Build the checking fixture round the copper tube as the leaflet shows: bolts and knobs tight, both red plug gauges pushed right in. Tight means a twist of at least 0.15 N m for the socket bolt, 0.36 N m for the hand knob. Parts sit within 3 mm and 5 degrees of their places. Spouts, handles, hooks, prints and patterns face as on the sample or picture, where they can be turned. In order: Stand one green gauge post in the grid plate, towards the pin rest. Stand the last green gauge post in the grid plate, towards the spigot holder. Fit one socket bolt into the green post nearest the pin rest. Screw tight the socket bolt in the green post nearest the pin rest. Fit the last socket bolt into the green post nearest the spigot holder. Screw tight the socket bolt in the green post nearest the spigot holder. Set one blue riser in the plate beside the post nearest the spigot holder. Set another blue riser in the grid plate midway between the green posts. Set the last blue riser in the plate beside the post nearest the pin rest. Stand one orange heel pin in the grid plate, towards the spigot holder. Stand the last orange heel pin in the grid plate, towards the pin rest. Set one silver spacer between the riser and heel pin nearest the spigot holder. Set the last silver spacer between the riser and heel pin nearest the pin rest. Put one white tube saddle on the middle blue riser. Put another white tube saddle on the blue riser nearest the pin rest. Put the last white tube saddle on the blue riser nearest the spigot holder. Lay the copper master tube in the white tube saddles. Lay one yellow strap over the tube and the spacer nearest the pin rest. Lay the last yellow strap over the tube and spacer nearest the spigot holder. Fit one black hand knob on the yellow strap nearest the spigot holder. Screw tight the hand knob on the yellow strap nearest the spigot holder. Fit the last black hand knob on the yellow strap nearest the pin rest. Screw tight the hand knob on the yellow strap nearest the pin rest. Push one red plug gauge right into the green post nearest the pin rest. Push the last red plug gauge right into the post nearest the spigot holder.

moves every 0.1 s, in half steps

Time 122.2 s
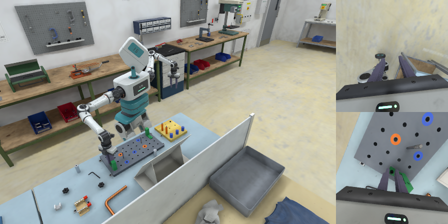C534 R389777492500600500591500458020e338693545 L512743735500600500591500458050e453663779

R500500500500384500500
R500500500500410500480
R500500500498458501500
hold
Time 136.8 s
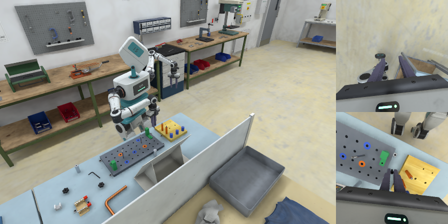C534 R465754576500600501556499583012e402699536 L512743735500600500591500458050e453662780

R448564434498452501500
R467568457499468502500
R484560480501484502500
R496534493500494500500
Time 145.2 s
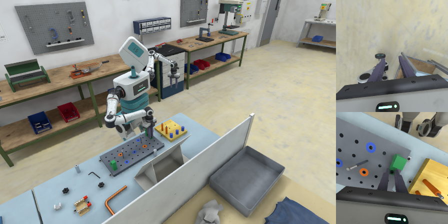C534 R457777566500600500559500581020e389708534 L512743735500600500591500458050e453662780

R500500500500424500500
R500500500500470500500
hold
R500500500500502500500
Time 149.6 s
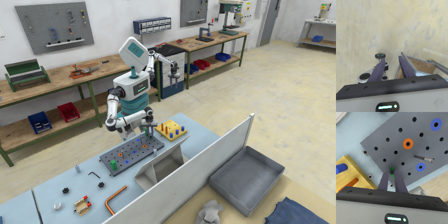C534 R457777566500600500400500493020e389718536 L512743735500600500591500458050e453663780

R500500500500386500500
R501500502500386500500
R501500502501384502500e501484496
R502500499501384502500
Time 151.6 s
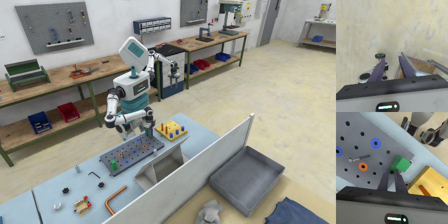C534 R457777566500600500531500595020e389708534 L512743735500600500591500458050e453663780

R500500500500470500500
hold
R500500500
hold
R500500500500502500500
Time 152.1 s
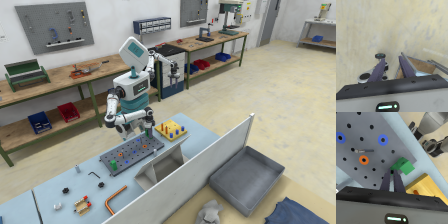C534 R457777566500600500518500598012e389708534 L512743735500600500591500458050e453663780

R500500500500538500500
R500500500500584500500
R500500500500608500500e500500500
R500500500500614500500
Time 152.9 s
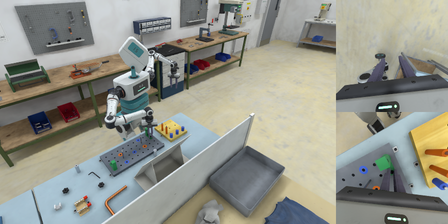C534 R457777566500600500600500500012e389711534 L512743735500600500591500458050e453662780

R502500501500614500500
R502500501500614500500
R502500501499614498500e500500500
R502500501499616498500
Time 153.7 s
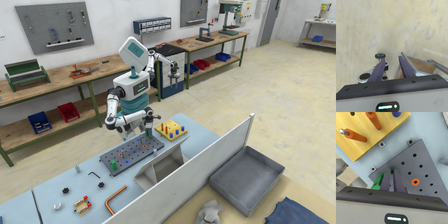C534 R456777566499600500494500400012e389714535 L512743735500600500591500458050e453662780

R504500499498614499500
R504500499498614499500
R504500499498614499500
R504500499498614499500
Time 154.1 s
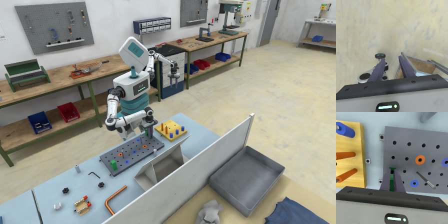C534 R457777567499600500414500449012e389717536 L512743735500600500591500458050e453662780

R503500497499616498500e499506502
R501500498499616498500
R501500498499614498500
R501500498498610501500
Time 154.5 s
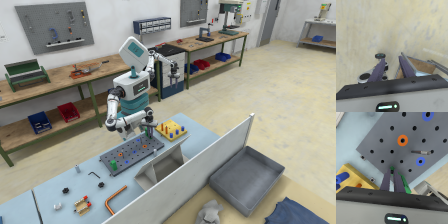C534 R457777567500600500406500533012e388719536 L512743735500600500591500458050e453662780

R501500498498576501500
R501500498500530500500
R501500498500506500500
hold
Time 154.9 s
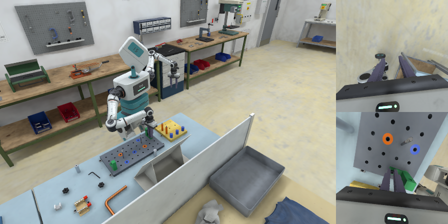C534 R457777567500600500422500563012e389720537 L512743735500600500591500458050e453662780

R501500498500500500510
R499500498500500500508
hold
hold
R500500500500496500500
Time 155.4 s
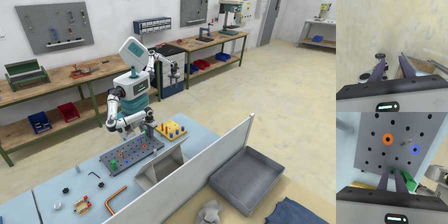C534 R457777566500600500422500563022e389720537 L512743735500600500591500458050e453662780

R500500500500460500500
R500500500500414500500
R500500500500390500500
R500500500500386500500
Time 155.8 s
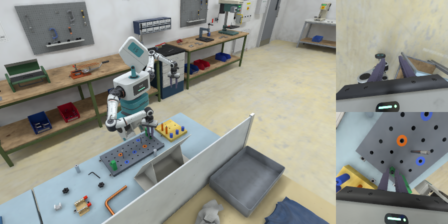C534 R457777566500600500401500515020e389718536 L512743735500600500591500458050e453662780

R500500500500386500500e500480494
R500500500500386500500
R500500500500386500500
R501500502500386500500
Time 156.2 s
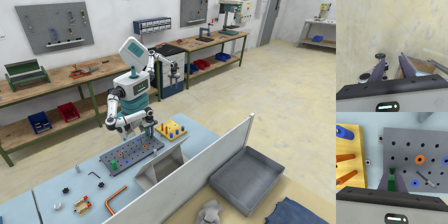C534 R457777566500600500425500434020e389715535 L512743735500600500591500458050e453662780

R500500500500386500500
R500500500500386500500
R500500500501386502500
R500500500501384502500
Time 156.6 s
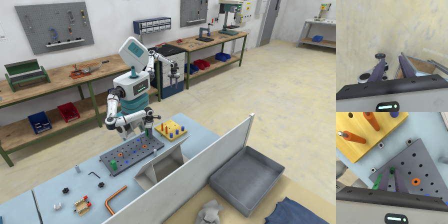C534 R457777566500600499501499400020e389714535 L512743735500600500591500458050e453662780

R500500500502384499500
R500500500502386499500
R500500500500386500500
R500500500500386500500
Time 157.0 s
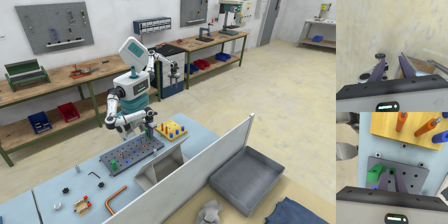C534 R457777566500600500577500437020e389712535 L512743735500600500591500458050e453662780

R500500500500386500500
R500500500500386500500e501486498
R500500500501386502500
R500500500501386502500
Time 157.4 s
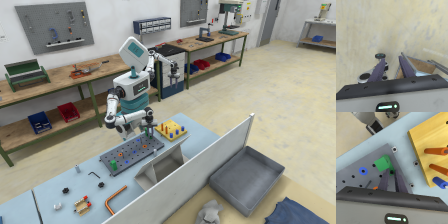C534 R457777566500600500598500518020e389710534 L512743735500600500591500458050e453662780

R500500500500386500500
R500500500500386500500
R500500500500386500500
R500500500500388500480
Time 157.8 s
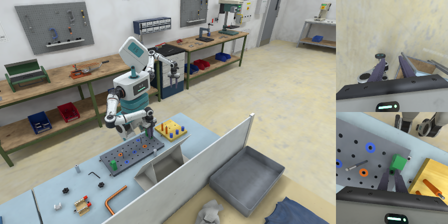C534 R457777566500600500559500581020e389709534 L512743735500600500591500458050e453662780

R500500500500424500500
R500500500500470500500
hold
R500500500500502500500
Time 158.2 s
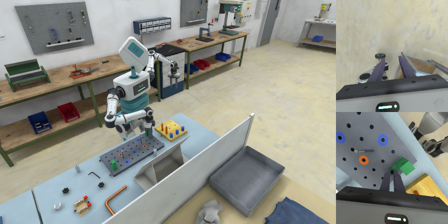C534 R457777566500600500518500598012e389708534 L512743735500600500591500458050e453662780

R500500500500540500500
R500500500500586500500e500500500
R500500500500608500500
R500500500500614500500
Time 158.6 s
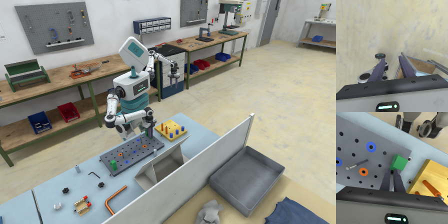C534 R457777566500600500557500582012e389709534 L512743735500600500591500458050e453662780

R500500500500614500500
R500500500500614500500
R501500502500614500500
R501500502500614500500
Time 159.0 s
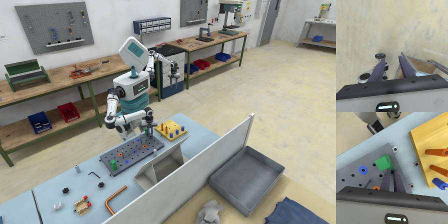C534 R457777566500600500600500499012e389711534 L512743735500600500591500458050e453662780

R502500501500614500500e500504500
R502500501500614500500
R502500501500614500500
R502500501499616498500
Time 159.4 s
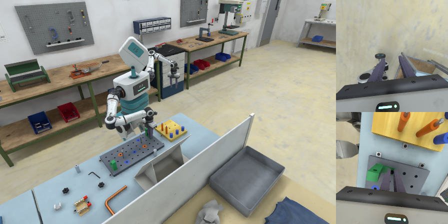C534 R457777566499600500564500423012e389712535 L512743735500600500591500458050e453662780

R502500501499616498500
R502500501499614498500
R504500499499614498500
R504500499499614498500e502500501
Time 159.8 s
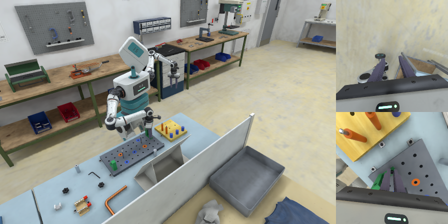C534 R457778567499600500483500401012e389715535 L512743735500600500591500458050e453662780

R504500499498614499500
R504500499498614499500
R504500499498614499500
R504500499500616500500
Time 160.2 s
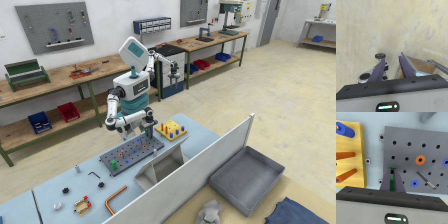C534 R457778567500600500414500449012e389716536 L512743735500600500591500458050e453662780

R501500498500616500500
R501500498498614499500
R501500498498614499500
R501500498500612500500
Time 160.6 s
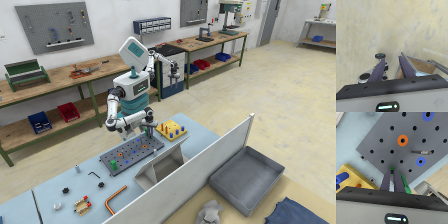C534 R457778567500600500403500523012e389719537 L512743735500600500591500458050e453662780

R501500498500576500500
R501500498500530500500
hold
hold
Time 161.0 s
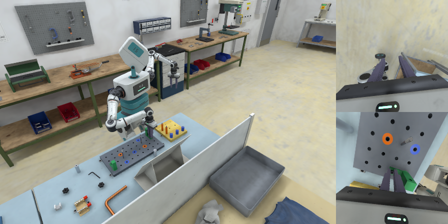C534 R457778567500600500422500563012e389720537 L512743735500600500591500458050e453662780

R499500498498500501510
R499500498498500501508
R501500498500498500500
hold
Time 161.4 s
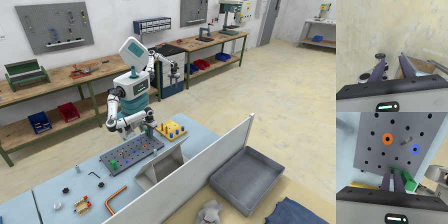C534 R457778567500600500422500563012e389720537 L512743735500600500591500458050e453662780

hold
hold
hold
hold
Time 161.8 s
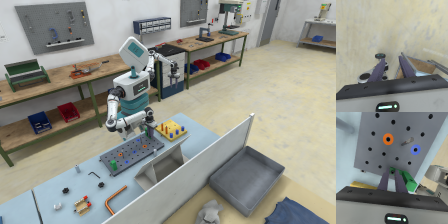C534 R457778566500600500422500563020e389720537 L512743735500600500591500458050e453662780

R499500502500482500500
R499498502500438500500
R500498500500400500500
R500500500500388500500e498482494
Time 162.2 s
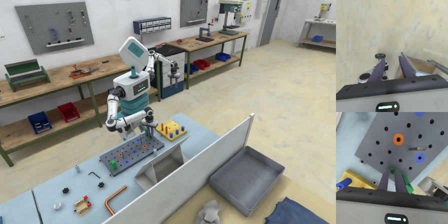C534 R457777566500600500403500525020e389719537 L512743735500600500591500458050e453662780

R500500500500386500500
R500498500500386500500
R500498500500386500500
R500498500500386500500
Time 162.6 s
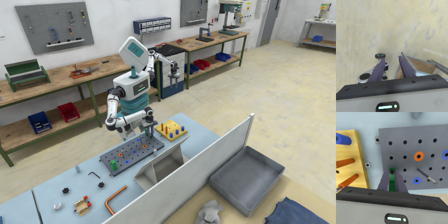C534 R457777566500600500418500443020e389716536 L512743735500600500591500458050e453662780

R500498500500386500500
R500500500500384500500
R500500500501384502500
R500500500501386502500
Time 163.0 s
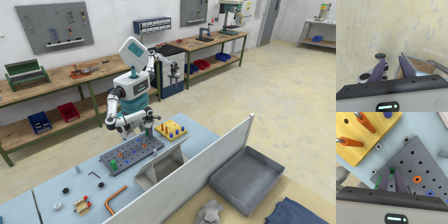C534 R457777566500600500480500402020e389714535 L512743735500600500591500458050e453662780

R500500500500386500500
R500500500502386499500
R500500500502386499500e497488497
R500500500500386500500
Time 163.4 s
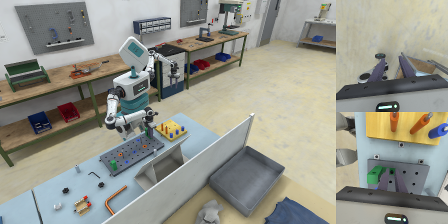C534 R457777566500600500570500429020e389712535 L512743735500600500591500458050e453662780

R500500500500386500500
R500500500500386500500
R499500498500386500500
R500500500500386500500
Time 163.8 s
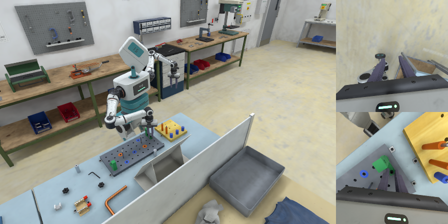C534 R457777566500600500600500496020e389711534 L512743735500600500591500458050e453662780

R500500500500386500500e504486499
R500500500501386502500
R500500500500386500500
R500500500500384500500
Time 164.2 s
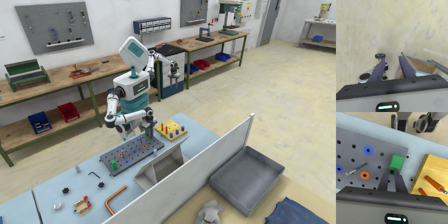C534 R457777566500600500559500580020e389708534 L512743735500600500591500458050e453662780

R500498500500402500480
R500500500500448500500
hold
hold
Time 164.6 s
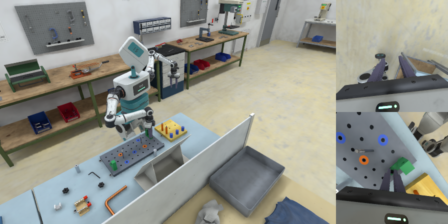C534 R457777566500600500518500598011e389708534 L512743735500600500591500458050e453662780

hold
hold
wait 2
R500502500500546500500
R500502500500592500500
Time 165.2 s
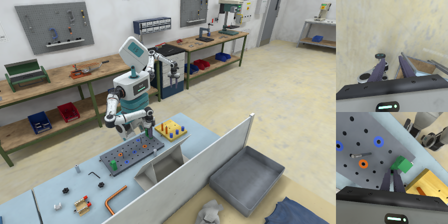C534 R457777566500600500532500595011e389708534 L512743735500600500591500458050e453662780

R500502500500610500500
R500502500500612500500
R500502500500612500500e502504501
R501502502500612500500
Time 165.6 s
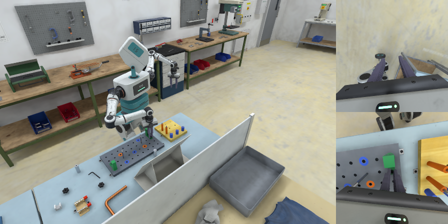C534 R457777566500600500595500531011e389710534 L512743735500600500591500458050e453662780

R501502502500612500500
R501502502500612500500
R502502501500612500500
R502502501500612500500
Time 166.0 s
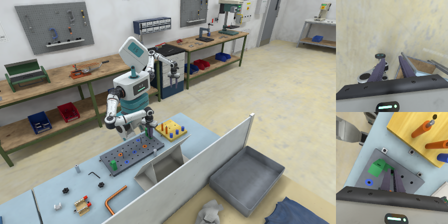C534 R457777566499600500586500450011e389711535 L512743735500600500591500458050e453662780

R502502501500612500500
R502502501499612498500e498504501
R502502501499614498500
R504502501499614498500
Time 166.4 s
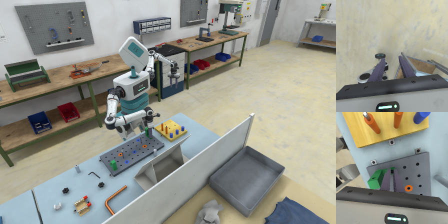C534 R456777566499600500520500402011e389713535 L512743735500600500591500458050e453662780

R504502501499612498500
R504502499499612498500
R504502499499612498500
R504502499499612498500
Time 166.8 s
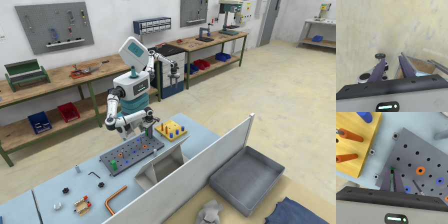C534 R457777567500600500440500420011e389715535 L512743735500600500591500458050e453662780

R504502499498612499500e502504501
R504502499498612501500
R503502497500612500500
R503502497499614498500
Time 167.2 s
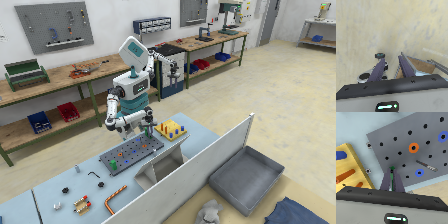C534 R457777567499600500402500480011e389717536 L512743735500600500591500458050e453662780

R501502498498614499500
R501502498498608501500
R501502498500584500500
R501502498500556500500
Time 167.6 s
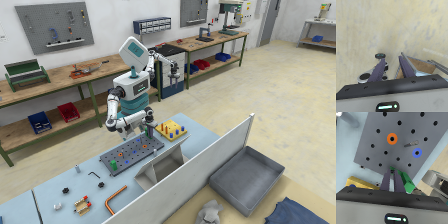C534 R457777567500600500417500556012e389719537 L512743735500600500591500458050e453662780

R501502498500530500500
hold
R502502499
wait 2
R502502499499502498510
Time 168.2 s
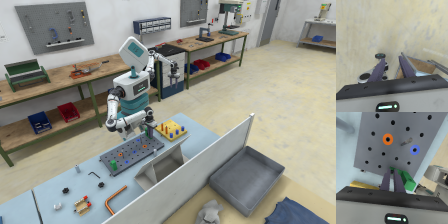C534 R457777566499600500422500562012e389720537 L512743735500600500591500458050e453662780

R502502499499502498508
hold
hold
R500500500500500500500
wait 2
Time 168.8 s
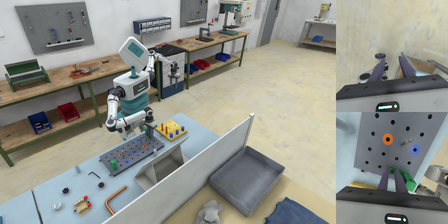C534 R457777566500600500422500563020e389720537 L512743735500600500591500458050e453662780

hold
hold
R500500500500454500500
R500500500500408500500
R500500500500390500500
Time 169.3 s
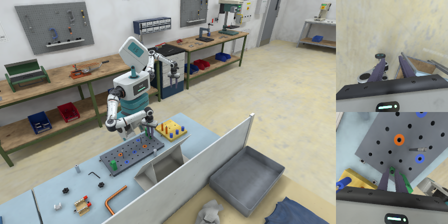C534 R457777566500600500403500523020e389719537 L512743735500600500591500458050e453662780

R500498500500390500500e501484496
R502498499500390500500
R500500500500390500500
R500502500500390500500
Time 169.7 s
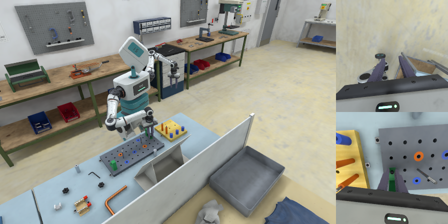C534 R457777566500600500412500452020e389716536 L512743735500600500591500458050e453662780

R500500500500388500500
R500500500500388500500
R500500500501398502480
R500500500501438502500
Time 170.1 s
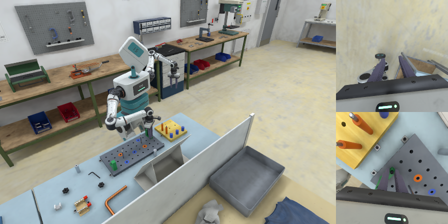C534 R457777566500600500475500403020e389715535 L512743735500600500591500458050e453662780

R500500500500478500500
hold
hold
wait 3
R500500500500530500500
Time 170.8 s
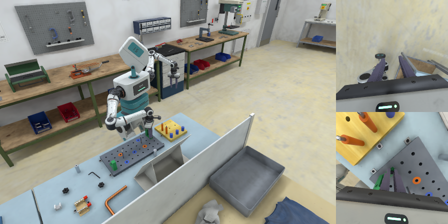C534 R457777566500600500484500401012e389714535 L512743735500600500591500458050e453662780

R500500500500560500500e502496499
R500500500500572500500
R500500500500570500500
R500500500500558500500
